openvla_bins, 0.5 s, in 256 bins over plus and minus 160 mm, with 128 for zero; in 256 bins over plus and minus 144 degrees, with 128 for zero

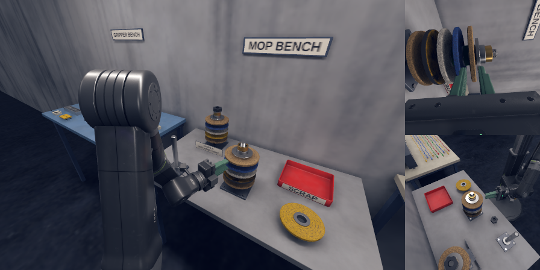R 90 122 684, 78 -31 54, 0 -87 -50, 21. Camera 633, 0 -87 -50

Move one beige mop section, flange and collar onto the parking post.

149 120 142 128 128 128 48
